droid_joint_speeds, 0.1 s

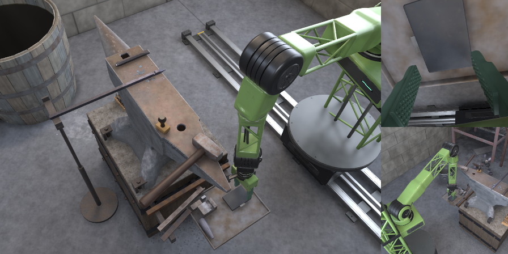R joints -17 71 116 135 10 -131, 685 220 429, -3 12 -99, 21 -97 -12, 67. Torso joints 570. Camera 1125 718 1736, -22 -55 -81, -93 36 1

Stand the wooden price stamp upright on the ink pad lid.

[0.05, -0.36, 0.18, -0.94, -0.11, 0.90, 0.44, -0.001]
